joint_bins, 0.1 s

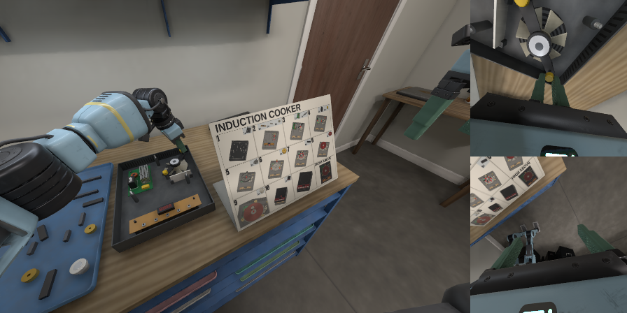R joints 25 128 18 103 130 -92 21, 402 -420 1155, 0 0 -100, 0 -100 0, 110. L joints 117 11 -83 37 -89 80 -29, 718 134 927, 15 -20 -97, 82 57 0, 15. Torso joints 391. Base. Camera 204 -11 1303, 75 -10 -65, -13 -99 0

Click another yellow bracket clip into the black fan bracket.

128 128 128 128 128 128 128 255 127 128 128 128 128 127 128 0 128 128 128 128
